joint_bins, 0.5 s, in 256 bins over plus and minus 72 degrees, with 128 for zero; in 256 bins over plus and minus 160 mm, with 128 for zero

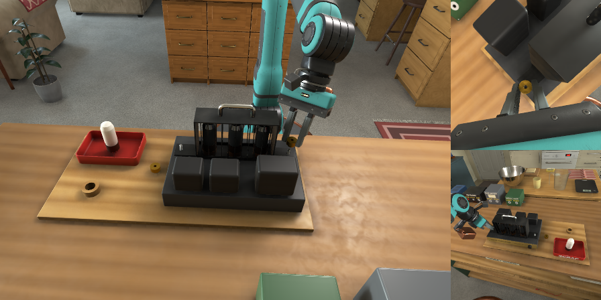R joints -16 -15 116 -15 61 -138, 564 87 100, 37 -14 -92, -36 -93 -1, 24. Base. Camera 1117 36 547, -72 -14 -68, -21 98 2

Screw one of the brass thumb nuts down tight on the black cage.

128 129 129 128 126 128 0 128 128 128
